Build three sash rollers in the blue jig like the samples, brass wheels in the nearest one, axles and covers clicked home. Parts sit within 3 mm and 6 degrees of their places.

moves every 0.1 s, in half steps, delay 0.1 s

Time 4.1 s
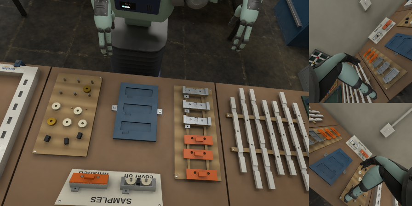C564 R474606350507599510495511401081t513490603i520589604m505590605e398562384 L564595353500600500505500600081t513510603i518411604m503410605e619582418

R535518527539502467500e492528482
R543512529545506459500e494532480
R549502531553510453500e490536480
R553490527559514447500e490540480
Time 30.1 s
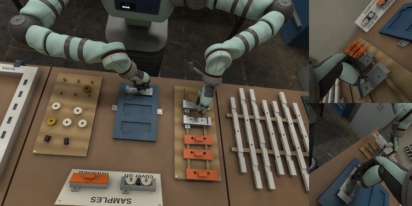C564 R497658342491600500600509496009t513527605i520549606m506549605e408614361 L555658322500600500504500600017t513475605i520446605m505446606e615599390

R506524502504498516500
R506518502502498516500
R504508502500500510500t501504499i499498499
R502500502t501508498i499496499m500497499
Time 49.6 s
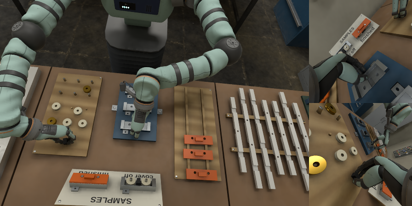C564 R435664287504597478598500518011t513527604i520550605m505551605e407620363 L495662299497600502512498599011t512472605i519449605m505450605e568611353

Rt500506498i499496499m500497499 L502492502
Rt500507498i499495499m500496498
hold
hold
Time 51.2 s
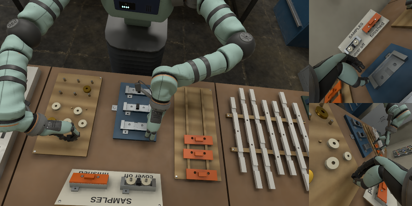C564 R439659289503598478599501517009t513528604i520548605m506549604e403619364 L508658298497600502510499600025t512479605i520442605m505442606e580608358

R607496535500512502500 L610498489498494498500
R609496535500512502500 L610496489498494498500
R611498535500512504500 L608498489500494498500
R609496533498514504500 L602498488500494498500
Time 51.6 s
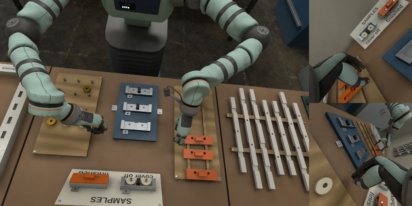C564 R464658297497598478600504507008t513528604i520548605m506549604e404619363 L535657294498600501505500600026t512480604i520442605m505441606e595607366

R607496534498512504500t502506499 L584500490498496498500
R603496532500510502500 L558504495
R583500526500508502500 L530502499
R558500521500506502500
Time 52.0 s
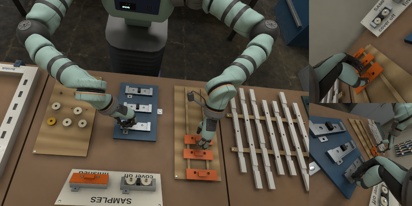C564 R488657303492597478600508498008t513528604i520548605m506549604e414617360 L554658292499600500502500600026t512480604i520442605m505441606e603607373

R528498513t501507498i500496499m499497500e522492495
R506498506
hold
hold
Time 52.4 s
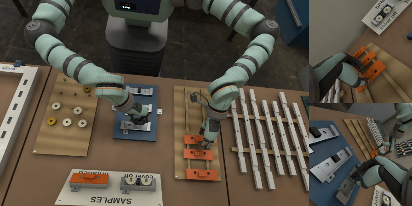C564 R496658306490597478599509495008t514528604i520548605m505549605e419615359 L555659292499600500502500600026t512480604i520442605m505441606e603607373

hold
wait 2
R496498500t500506498 L496496502
hold
hold
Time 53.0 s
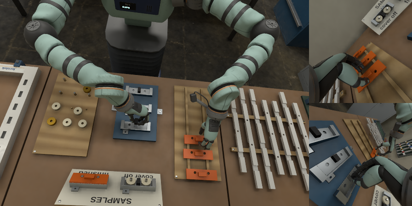C564 R496658305490597478599509495008t513528604i521548606m505549605e419615359 L555659292499600500502500600026t512480604i520442605m505441606e603607373

R498496502t500507498i499495498
hold
R498502502500500502500
R500516500500500508500m500497498
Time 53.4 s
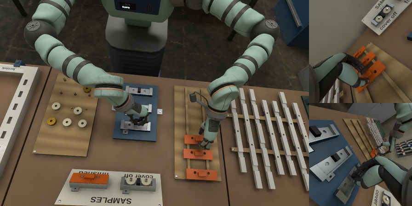C564 R496658305490597478599509495008t513528604i520548605m505549605e419615359 L555659292499600500502500600026t512480604i520442605m505441606e603607373

R500522500500498512500i499496499
R502516502500498512500
R502508502500500510500
R502502504
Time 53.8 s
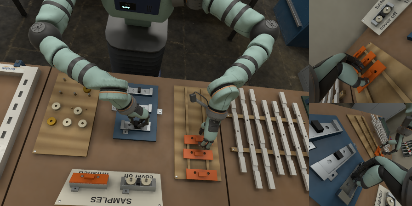C564 R496662305484596478599515496008t513528604i520548605m505549605e422615358 L555659292499600500502500600026t512480604i520442605m505441606e603607373

R502498504
R500498502498500498500
R498498502498500490500
R494498504499500478500
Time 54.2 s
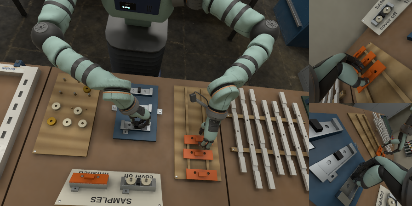C564 R496663305482596478598518496008t513528604i520548605m505549605e424615358 L555658292499600500502500600026t512480604i520442605m505441606e603607373

R490500504499500474500
R488502502499500476500
R492500502500500484500
R496500504500500492500
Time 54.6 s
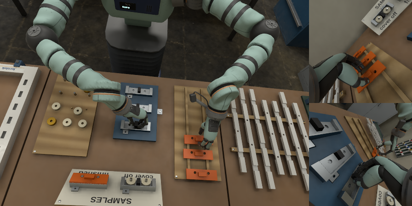C564 R496664305498597477600501496008t512528604i520548605m505549605e417621360 L555658292499600500502500600026t512480604i520442605m505441606e603607373

hold
R498498502
Rt502508498m500497499
Rt501504499i499497499m500498500
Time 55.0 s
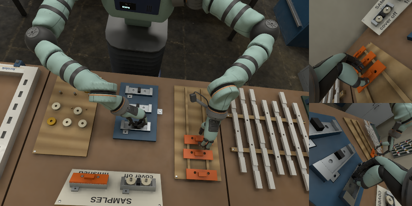C564 R495664305501597477600498496008t512528604i520548605m505549605e415622360 L555659292499600500502500600026t512480604i520442605m505441606e603607373

R498500502t500501500i500499500m500499500
Rt500499500i500501500m500501500
Rt500498500i500502500m500502500
R498498504t500498500i500503500m500503500
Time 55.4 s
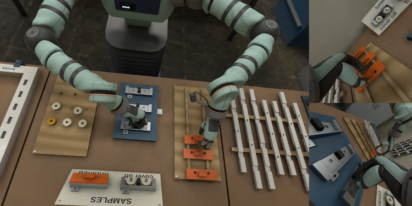C564 R495664305501597477600498496010t513526604i520548605m505549605e415622360 L555658292499600500502500600026t512480604i520442605m505441606e603607373

R498490504
R498480502i500503500
R498470502t500501500i500504500m500502500
R486470516502504500500
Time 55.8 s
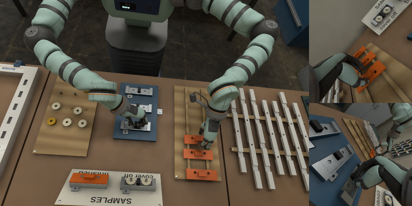C564 R495662305501597477600498496014t513525604i520551605m505552605e415621360 L555659292499600500502500600026t512480604i520442605m505441606e603607373

R461480539504514498500
R437490559506522498500
R422494570510528496500
R418496576512534496500
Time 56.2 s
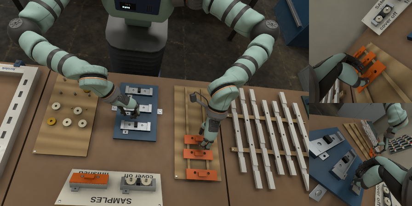C564 R486658314500598480599497483015t513526604i520554605m505553605e404618363 L555659292499600500502500600026t512480604i520442605m505441606e603607373

R418498578514536496500t500499500
R416498580514536496500
R416498580514536496500
R418498578514536496500
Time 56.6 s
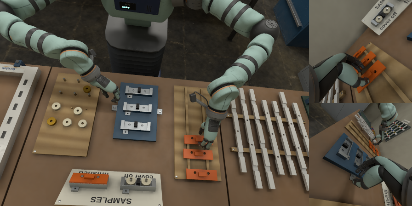C564 R468658331499599489590496457016t513525604i520554605m505553605e383614375 L555658292499600500502500600026t512480604i520442605m505441606e603607373

R418498578514534496500
R426502570512528498500
R443506555510522498500
R463506535506514498500
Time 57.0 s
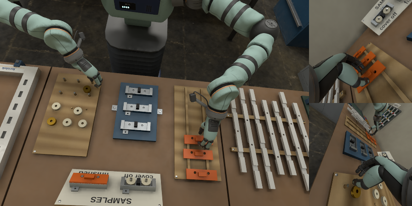C564 R451659347500600498578498437016t513525604i520554605m505553605e368608393 L554658292499600500502500600026t512480604i520442605m505441606e603607373

R484504516504506500500 L500498502
hold
hold
hold
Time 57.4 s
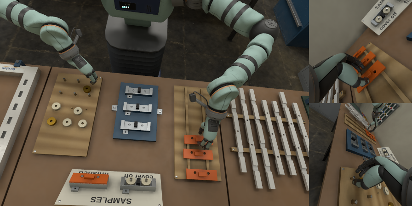C564 R448660349501600500575500434016t513525604i520554605m505553605e365606398 L554659292499600500502500600026t512480604i520442605m505441606e603607373

hold
hold
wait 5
Re506484494
Re506464494
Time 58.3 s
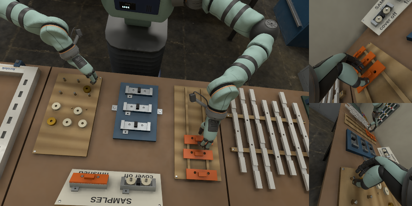C564 R448660349500600500575500434016t513525604i520554605m505553605e365606398 L554658292499600500502500600026t512480604i520442605m505441606e603607373

Re510456492
Re514454490
Re512454490
Re514456492 Le498502498
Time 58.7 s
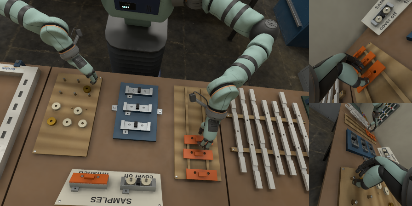C564 R448660350500600500575500434016t513525604i520554605m505553605e367597397 L554659292499600500502500600026t512480604i520442605m505441606e603607373

Re518456490
Re516456492
Re520458490
hold
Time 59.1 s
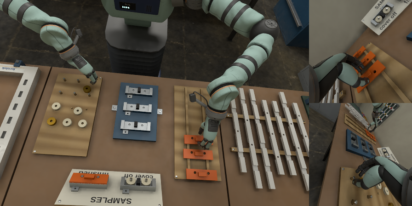C564 R448660349501600500575500434016t513525604i520554605m505553605e370587396 L554659292499600500502500600026t512480604i520442605m505441606e603607373

hold
hold
R500508502t500501500i500498500m500499500
R502516502t500504500i500495500m500495500
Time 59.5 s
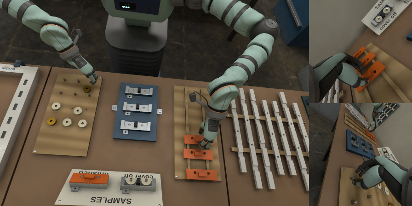C564 R448660350500600500575500434016t513525604i520554605m505553605e371584396 L554658292499600500502500600026t512480604i520442605m505441606e603607373

R502518502i500495500
R500514502t500504500i500495500m500495500
R500510502t500501500i500499500m500499500e508502488
R500504502t500504499i499497499m500498499
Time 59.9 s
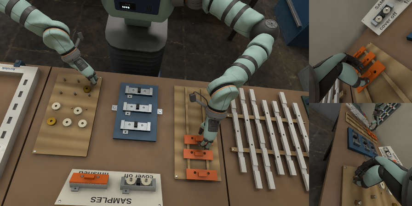C564 R448664349500600500575500434008t513528604i520549606m505549605e371586394 L554659292499600500502500600026t512480604i520442605m505441606e603607373

R500500502t500501500i500499500m500499500
Rt500502500i500498500m500498500
Rt500503499i500498499m500498499
Rt500501500i500501500m500501500
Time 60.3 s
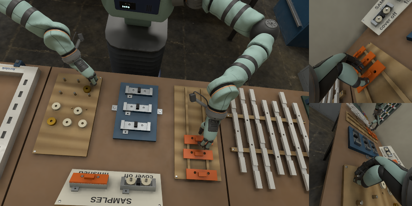C564 R448665349500600500575500434004t513530604i520547605m505547605e372586394 L554658292499600500502500600026t512480604i520442605m505441606e603607373

Rt500502499i500498499m500499499
Rt500504499m500498499
R500494502i499497499
R500486502
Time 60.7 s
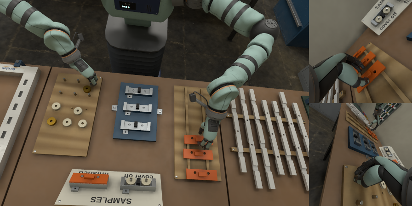C564 R448665349500600500575500434002t513532604i520546605m505547605e372586394 L554658292499600500502500600026t512480604i520442605m505441606e603607373

R504474504
R518462502498504500500
R540456499498508500500
R568466498498510498500
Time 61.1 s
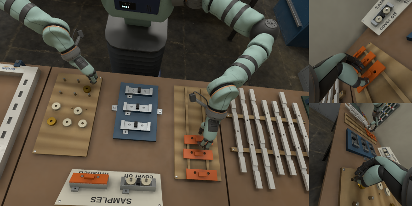C564 R449661349500600500575500433001t513532604i520546605m505546604e372584394 L554658292499600500502500600026t512480604i520442605m505441606e603607373

R590480496498514498500
R600488496498516498500
R602492496498516498500e592498420
R602492496496516496500e600492430
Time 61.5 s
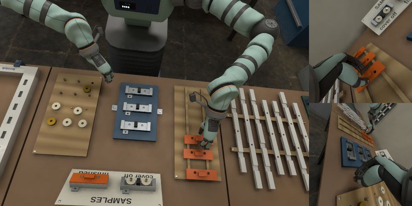C564 R468655348501600499567498426001t513532604i520546605m505546604e385582381 L554659292499600500502500600026t512480604i520442605m505441606e603607373

R600492496496516496500e603496440 Le496498496
R600494498498516498500
R594490498496516498500
R576496500498512498500
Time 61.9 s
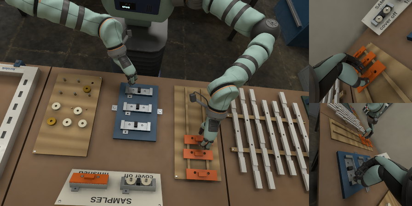C564 R490654347502600497558496418001t513532604i520546605m505546604e408579367 L555658292499600500502500600026t512480604i520442605m505441606e603606373

R554496499498506498500
R526496499
hold
R496496502500500498500
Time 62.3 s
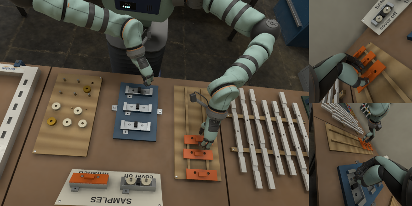C564 R503654346502600496553495415001t513532604i520546605m505546604e421580363 L555659292499600500502500600026t512480604i520442605m505441606e603606373

R498498504
hold
hold
hold
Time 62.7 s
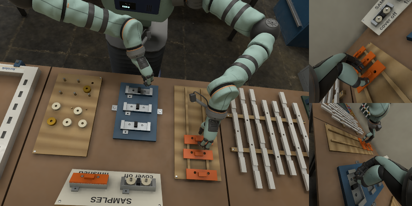C564 R503654346503600496553495415001t513532604i520546605m505546604e421580363 L555658292499600500502500600026t512480604i520442605m505441606e603606373

hold
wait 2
R498496502
R496496500
hold
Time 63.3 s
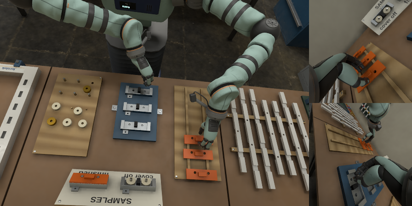C564 R503654346503600496553495415001t513532604i520546605m505546604e421580363 L555659292499600500502500600026t512480604i520442605m505441606e603606373

hold
hold
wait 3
R494512500478502487500
R492526498459502475500
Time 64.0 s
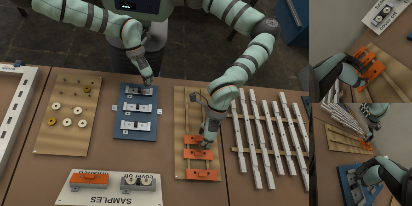C564 R503654345504600493552492415001t513532604i520546605m505546604e421580363 L555658292499600500502500600026t512480604i520442605m505441606e603606373

R492530500455500471500
R492530502459500473500
R496522504472500481500
R498514506484500490500
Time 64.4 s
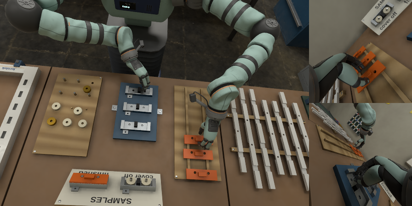C564 R502660344521592466548460422001t513532604i520546605m505546604e416597360 L555659292499600500502500600026t512480604i520442605m505441606e603606373

R498506506
R498502506
R496500506504500502500
R496498504510500506500e506476500
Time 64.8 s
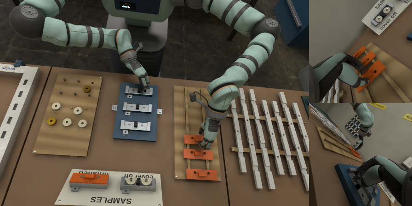C564 R502662344525588460546453425001t513532604i520546605m505546604e415603359 L555658292499600500502500600026t512480604i520442605m505441606e603606373

R500496496522500515500
R506494490535500523500
R508492490541500525500
R508492492539500523500
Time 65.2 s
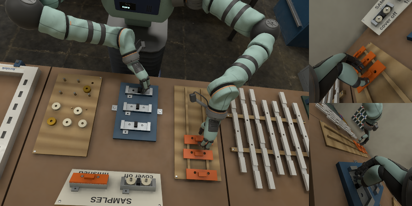C564 R502662343513597479550475417001t513533604i520546605m505546604e418594360 L555658292499600500502500600026t512480604i520442605m505441606e603606373

R504494492530500519500i500498500m500499500
R502496494522500513500e526468507
R500496498512500506500
hold
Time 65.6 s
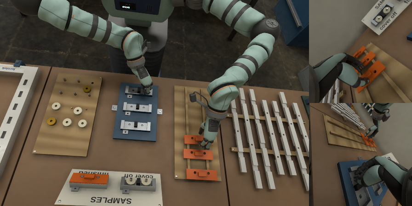C564 R503662342501600499552499415001t513533604i520546605m505546605e424583362 L555658292499600500502500600026t512480604i520442605m505441606e603606373

R498498502m500498499
Rt500501500m500498500
Rm500499500
Rt500501500i500499500
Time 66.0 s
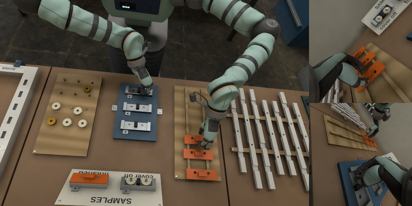C564 R503662342500600500552500415001t512532604i520546605m505546605e424583362 L555659292499600500502500600026t512480604i520442605m505441606e603606373

Rt500500499i500501500m500501500
R498498502t500499500i500502500m500502500
Rt500498500i500503500m500503500
R498492502t500497500i500503500m500504500
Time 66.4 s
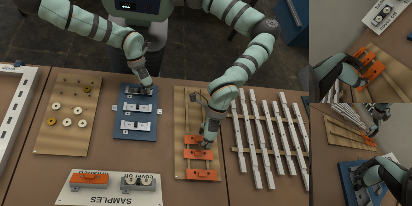C564 R503662342500600500552499415003t512531604i520547605m505547605e424583362 L555659292499600500502500600026t512480604i520442605m505441606e603606373

R498484504t500494500i500508500m500507500
R498478502504500502500t500494500m500507500
R500478498508500504500
R508484486510500506500
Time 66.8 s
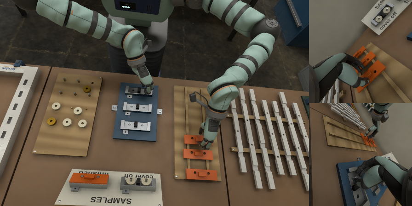C564 R503659342499600502552502415016t512526604i520554605m505554605e424581363 L555659292499600500502500600026t512480604i520442605m505441606e603606373

R517494474512500508500t500498500
R510504480
R502512494t500499501
R498514502
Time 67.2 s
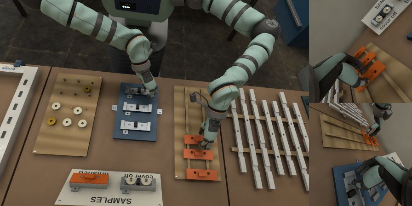C564 R505659338495600508552510415019t512524604i520555605m505555605e428580363 L555659292499600500502500600026t512480604i520442605m505441606e603606373

R496516502500500500500
R494522500
R494524498
R496526498t501498501
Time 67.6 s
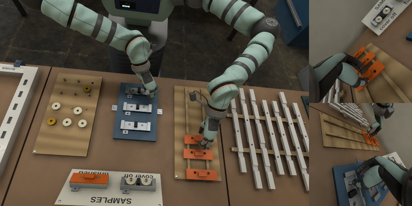C564 R505660338495600508552510415018t512525604i520555605m505556605e428581362 L555658292499600500502500600026t512480604i520442605m505441606e603606373

R496526500
Rt501498501
hold
R494522502t501501501i500498500m500498500
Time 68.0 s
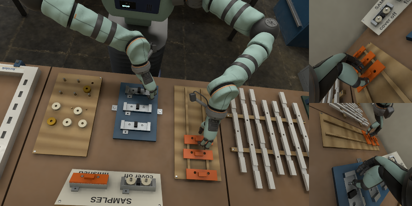C564 R505660338495599509552511415020t512523604i520555605m505556605e429581362 L555659292499600500502500600026t512480604i520442605m505441606e602606373

R496510504t501502500m500499500
R498496506t500504499i500497499m500498499
R498482504t500504499i500497499m500498499
R494472504
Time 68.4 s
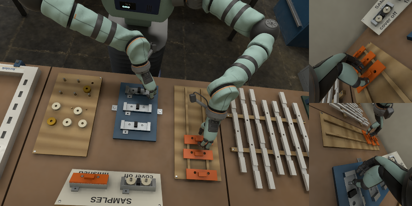C564 R505659338494599509552511415015t513526604i520553605m505554605e428581362 L555659291499600500502500600026t512480604i520442605m505441606e602607373

R464478505496502498500
R430490502496504498500t500498501i500502501m500501501
R406496498498506498500t500499501i500501501m500500501
R394498498498508498500t500502500i500499500m500499500
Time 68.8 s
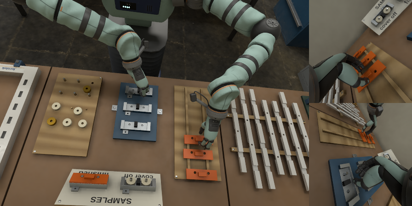C564 R495656338496600507550508414013t513527604i520552605m505553605e420578364 L555658292499600500502500600026t512480604i520442605m505441606e603606373

R392500497496510500500t500499500i500501500m500500501
R394498498496510500500m500501500
R394498500496510498500e413502548
R394498500496508498500t500498501e417506554
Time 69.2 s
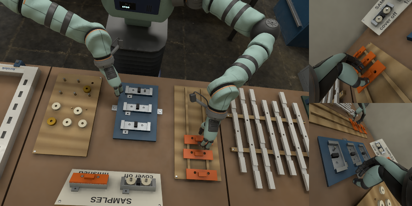C564 R472656337498600504544505410015t513526604i520553605m505553605e399579371 L555658292499600500502500600026t512480604i520442605m505441606e603606373

R394498498496508500500
R394498496496510500500
R394502498498510500500
R400504498498508500500
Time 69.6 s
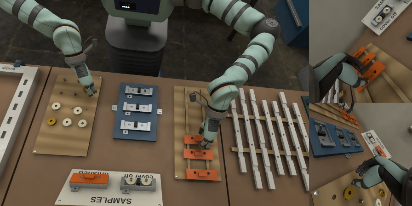C564 R449656336500600501538501407017t513525605i520554605m505554605e381581385 L554658292499600500502500600026t512480604i520442605m505441606e603606373

R424512500498506500500
R450518501498504500500
R476512499
hold
